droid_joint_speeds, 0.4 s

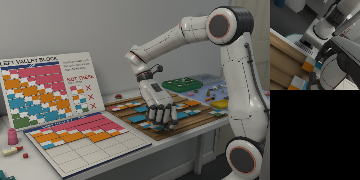R joints -1 14 103 -41 124 139, 438 -8 30, 2 0 -100, -100 2 -2, 26, tips 23 33 156, 24 97 156, 9 62 94, -14 57 84, -30 58 76. Torso joints 316. Base. Camera -243 666 479, 75 -60 -30, -62 -78 2

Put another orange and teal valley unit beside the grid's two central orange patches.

[-0.34, 0.15, -0.31, 0.09, 0.17, 0.23, 0.92, 0.000, 0.000, 0.000, 0.000, 0.000, 0.000, 0.000, 0.002, -0.004, -0.001, 0.005, -0.005, 0.000, 0.001, -0.005, 0.000, 0.000, 0.000, 0.000]
